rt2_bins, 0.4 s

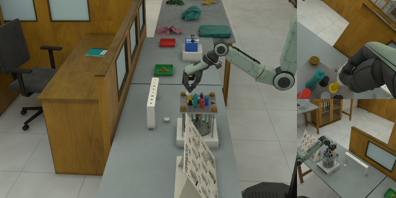R 570 -20 288, 7 2 -100, 100 2 7, 0, tips 19 59 146, 30 63 149, 6 60 147, -13 48 76. Base. Camera 589 1631 1151, 11 -87 -49, -99 -11 -3

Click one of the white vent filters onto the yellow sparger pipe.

0 128 128 110 128 128 128 255 127 122 133 129 130 130 128 131 130 128 129 125 128 128 128
